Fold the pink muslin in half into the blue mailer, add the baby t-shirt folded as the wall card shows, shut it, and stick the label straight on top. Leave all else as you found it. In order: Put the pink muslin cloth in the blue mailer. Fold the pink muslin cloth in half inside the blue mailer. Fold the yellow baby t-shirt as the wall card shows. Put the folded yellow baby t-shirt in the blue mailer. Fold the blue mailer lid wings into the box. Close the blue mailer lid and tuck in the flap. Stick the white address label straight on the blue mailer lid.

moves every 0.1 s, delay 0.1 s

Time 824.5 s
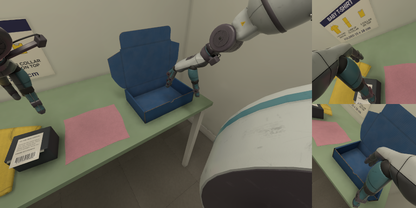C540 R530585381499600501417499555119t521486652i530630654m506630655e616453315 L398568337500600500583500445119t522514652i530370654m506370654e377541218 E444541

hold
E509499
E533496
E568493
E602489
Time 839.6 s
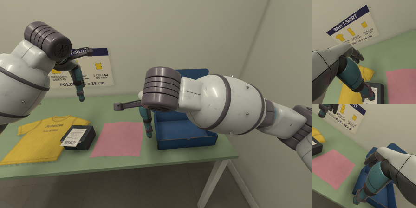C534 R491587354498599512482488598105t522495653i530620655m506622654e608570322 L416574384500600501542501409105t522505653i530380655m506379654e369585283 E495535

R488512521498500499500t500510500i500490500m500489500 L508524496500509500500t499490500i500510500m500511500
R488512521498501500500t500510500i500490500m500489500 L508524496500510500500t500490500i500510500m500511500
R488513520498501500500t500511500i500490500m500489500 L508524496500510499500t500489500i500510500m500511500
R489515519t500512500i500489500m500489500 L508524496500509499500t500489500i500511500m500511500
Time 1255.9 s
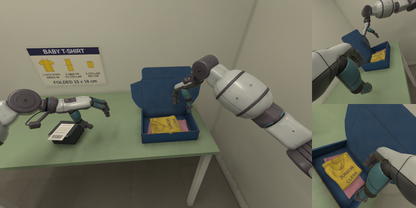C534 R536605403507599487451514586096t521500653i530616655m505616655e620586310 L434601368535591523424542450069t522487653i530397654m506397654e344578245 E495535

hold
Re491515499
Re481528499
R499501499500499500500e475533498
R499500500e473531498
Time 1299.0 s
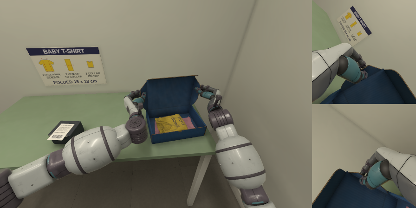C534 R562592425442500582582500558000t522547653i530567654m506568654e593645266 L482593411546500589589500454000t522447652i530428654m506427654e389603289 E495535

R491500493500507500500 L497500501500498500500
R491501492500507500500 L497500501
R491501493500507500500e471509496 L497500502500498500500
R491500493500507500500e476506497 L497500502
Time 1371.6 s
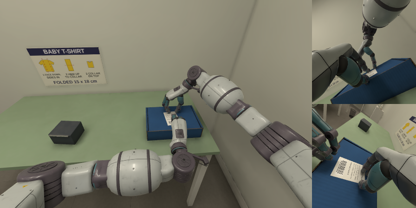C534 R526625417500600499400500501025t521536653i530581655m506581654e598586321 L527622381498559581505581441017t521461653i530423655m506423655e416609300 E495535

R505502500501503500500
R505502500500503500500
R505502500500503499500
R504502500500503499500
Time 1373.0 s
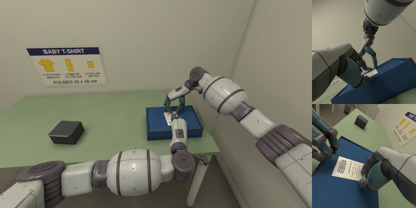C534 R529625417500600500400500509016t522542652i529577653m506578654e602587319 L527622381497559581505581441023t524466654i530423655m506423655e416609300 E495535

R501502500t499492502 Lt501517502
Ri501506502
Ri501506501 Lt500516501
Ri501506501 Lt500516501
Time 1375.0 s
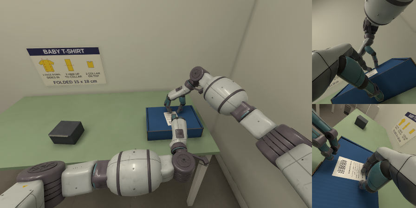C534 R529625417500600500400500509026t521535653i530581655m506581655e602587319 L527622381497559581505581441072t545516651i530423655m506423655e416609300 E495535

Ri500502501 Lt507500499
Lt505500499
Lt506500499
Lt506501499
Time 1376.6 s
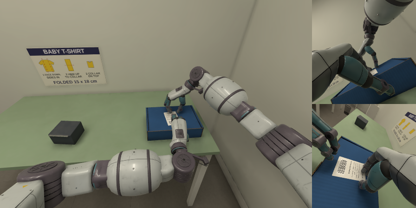C534 R529625417500600500400500509026t521535653i529581654m506581655e602587319 L527622381497559581505581441072t574515644i530423655m506423655e416609300 E495535

Ri501501501 Lt505500498
Lt505500498
Lt506500497
Lt506499497
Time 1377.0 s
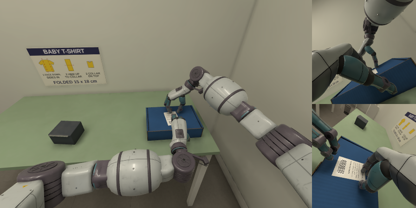C534 R529625417500600500400500509026t521535653i530581655m506581655e602587319 L527622381497559581505581441071t581515641i530423655m506423655e416609300 E495535

Lt506499497
Ri500501500 Lt504500498
Lt503499499
Lt504499499
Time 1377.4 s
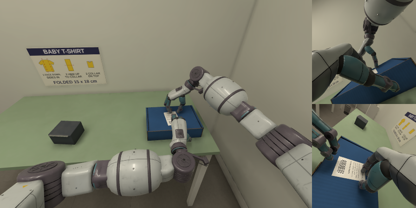C534 R529625417500600500400500509026t521535653i530581655m506581655e602587319 L527622381497559581505581441070t587514638i530423655m506423655e416609300 E495535

Lt504499498
Ri499500500 Lt505500498
Lt504500498
L500501501
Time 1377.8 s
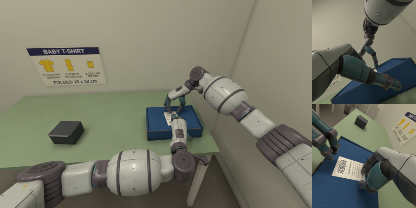C534 R529625417500600500400500509026t521535653i530581655m506581655e602587319 L527622381497559581505581441070t593513635i530423655m506423655e416609300 E495535

L500503502t505499497
L500505503t506499497
R500503501 L501506503
Ri500500501 L501507504t504499498
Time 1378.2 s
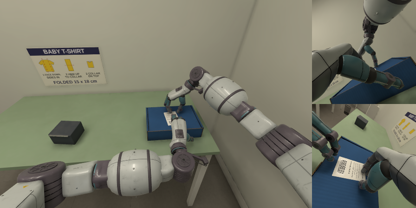C534 R529625417500600500400500509026t521535653i529581654m506581655e602587319 L528624382498559581505581441069t599513632i530423655m506423655e416609300 E495535

R500502501i501500501 L500507506t504498498
L500507507
L501506507t505499497
Ri500501500 L501506507t506499496
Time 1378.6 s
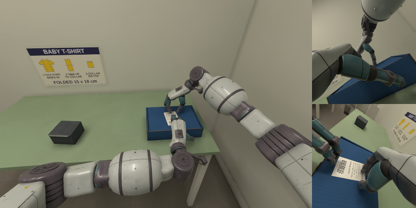C534 R529625417500600500400500509025t521535653i530580655m506581655e601587319 L528627384497559581505581441067t603511629i530423655m506423655e417610300 E495535

L501505508t506499496
L500505508t506498496
R500502500i500501500 L500504508t506498496e502497503
L500503507t506498496
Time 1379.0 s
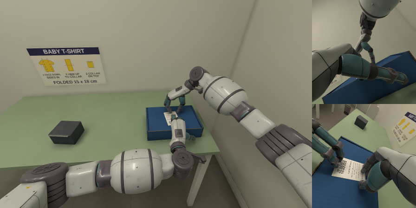C534 R529625417500600500400500509025t521535653i530580655m506581655e601587319 L528629388497559581505581441065t611509624i530423655m506423655e418610300 E495535

L501501506t506498495
Ri500501500 L500502504t506498495
Lt505499496
Lt504499496
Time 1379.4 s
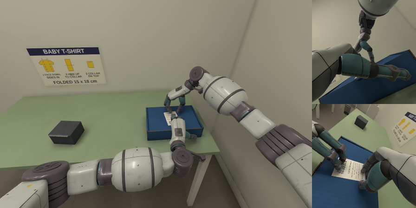C534 R528625417500600500400500509025t521535653i530581655m506581655e601587319 L528629389497559581505581441063t618506618i530423655m506423655e418609300 E495535

Lt505498495
L500500500t505498495
R500502500 Lt504499496
Ri499501500 L500501500t503499497
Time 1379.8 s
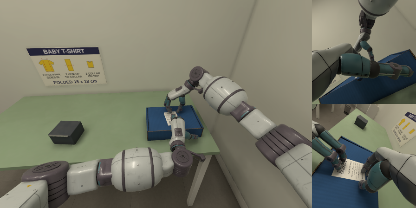C534 R528625417500600500400500509025t521535653i530580655m506581655e601587319 L528629389498559581505581441061t624504612i530423655m506423655e418609300 E495535

L500502500t503498497
L500503500t504498496
L500503500
Ri500501500 L500503500t503499496
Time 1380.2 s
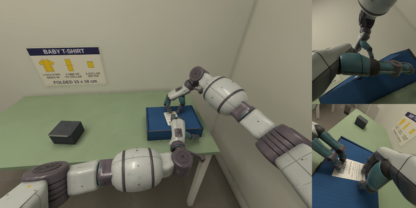C534 R528625417500600500400500509025t521535653i529580654m506581655e601587319 L528630389497559581505581441059t628502608i530423655m506423655e419610300 E495535

L500503500t504498495
L500503501
L500500501t503499497
Ri501501501 L500500501t503498497
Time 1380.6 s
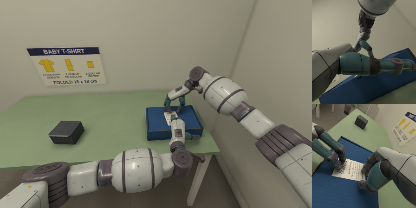C534 R528625417500600500400500509026t521535653i529581654m506581655e601587319 L528630389497559581505581441058t632501603i530423655m506423655e419610300 E495535

Lt503498496
Lt504497495
R500503500 Lt504498495
Lt503498496
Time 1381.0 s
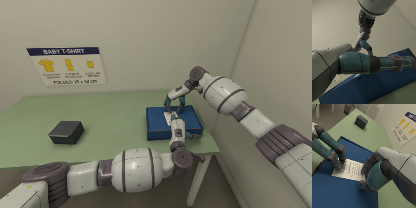C534 R529625417500600500400500509025t521535653i530580655m506581655e601587319 L528630389497559581505581441055t637498597i530423655m506423655e419610300 E495535

Lt504497495
Lt504497494
L499501500t504498494
L498502500t504498494
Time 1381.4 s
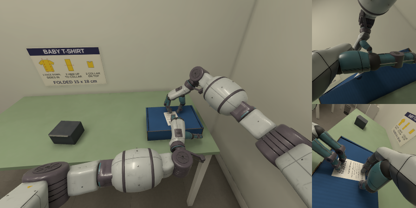C534 R528625417500600500400500509025t521535653i530580655m506581655e601587319 L528630389497559581505581441051t641494590i530423655m506423655e418610300 E495535

R500502500 L497502500t503497494
Lt503498494
Ri500501500 L498501501t503497493
R500503500 L498501501t504496492
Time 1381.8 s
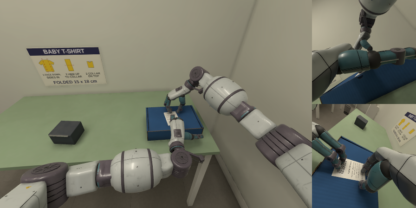C534 R529625417500600500400500509026t521535653i530581655m506581655e601587319 L527630389497559581505581441048t645491582i530423655m506422655e418610300 E495535

L497501501t504495493
R500502500 L497501500t504495493
L497501500t503497493
Lt502498493
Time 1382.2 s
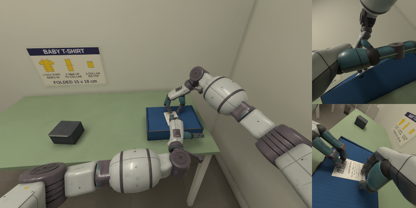C534 R529625417500600500400500509026t521535653i530581655m506581655e601587319 L526630389497559581505581441042t650485573i530423655m506422655e417610299 E495535

Lt502498493
Lt502497494
Lt502497496
Rt500501500m500499500 Lt502497496
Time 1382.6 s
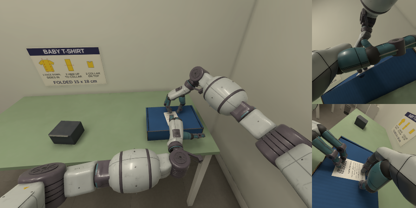C534 R529625417500600500400500509026t521535653i530581655m506581655e601587319 L526630389497559581505581441040t653483565i530423655m506422655e416610299 E495535

R501500501t500504500i500496500m500496500 L500500501t501497495
R503496501t500505500i500495500m500495500 L500499501t502497494
R505493503i500495500m500495500 L500498501t502498494
R508491505t500504500i500495500m500495500 L500497500499499500500t501498495
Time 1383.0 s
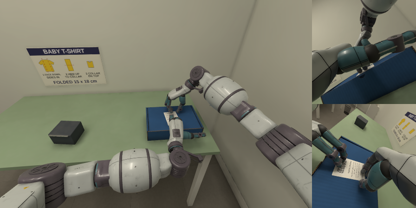C534 R530623417500600500400500509017t522539653i530576655m506576655e602586319 L526630389497559581505581441036t654479558i530423655m506423655e416610299 E495535

R511494506t500504500i500495500m500495500 L501497499498499500500t501497494
R515497507t500504500i500495500m500495500 L502498499496499501500t501498495
R519499508t500504500i500495500m500494500 L502499499495499501500
R521499509t500504500i500494500m500494500 L503499499495499500500
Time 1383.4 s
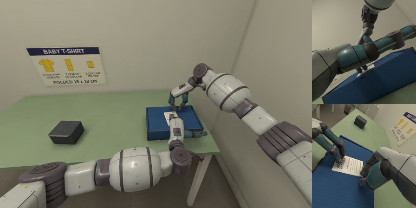C534 R536622420500600500400500509006t522544653i530571655m506570655e602584320 L526629389496563578505578437033t656476552i530423655m506423655e417609300 E495535

R522500509t500504500i500494500m500494500 L505499498495498500500
R522500509t500504500 L506499497496498501500
R522500509t500504500 L506499498496499501500
R521500509t500501499i500498499 L506499499496499501500e509505499
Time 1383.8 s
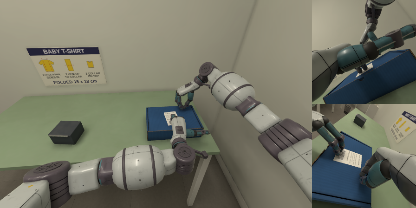C534 R544622424500600500400500509000t522548653i530565655m506564655e602582321 L528629388494567574506574433033t656476552i530423655m506423655e420610300 E495535

R518502508t500505498i500495498m500499499 L510499499497499500500e513512495
R516505507t501509497i499493497m500497498 L514501499e516514494
R513507506t501513496i499491497m500496498 L514501500
R509506505t500505499i500496499m500499500 L512501501
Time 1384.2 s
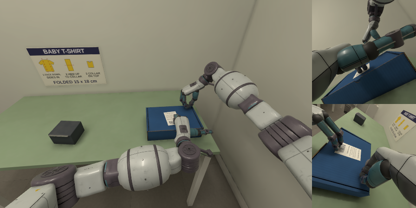C534 R552623427500600500400500509000t521551652i530564654m506562653e602580322 L533629387493570571507572431033t656476552i530423655m506423655e426614299 E495535

R505504503t500501500i500498500m500501501 L507501501
Ri500498499
Rm500501500
hold
